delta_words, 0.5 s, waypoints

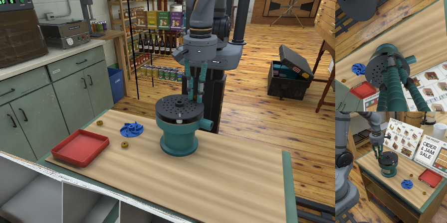R 94 322 620, 0 100 0, 98 0 -18, 25. Base. Camera 1334, -1 52 85, 100 2 0

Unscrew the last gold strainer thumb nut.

R up 1 tipnear 1 ccw 63 close 11 B500500500
